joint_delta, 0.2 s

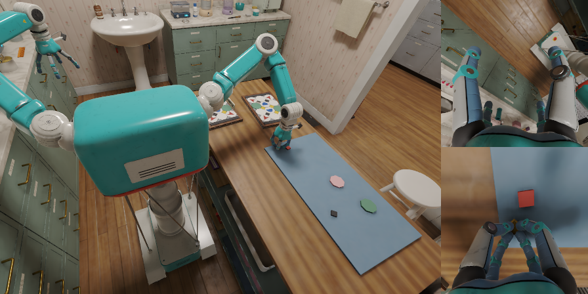R joints 119 85 100 123 81 55 -135, -92 -576 29, 0 0 -100, -70 72 0, 9, tips 0 -11 123, 12 0 123, 0 11 123, -12 0 122. L joints 119 66 -93 83 -61 97 -49, 498 283 273, 0 0 -100, 0 -100 0, 126, tips 0 73 123, 73 0 123, 0 -73 123, -73 0 123. Torso joints 340. Base. Camera -598 10 768, 60 -32 -74, -41 -91 6

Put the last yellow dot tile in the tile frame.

R500502504499501497500491t500509495i485500492m500485492r512500493 L501499500500500500500500 B500500500
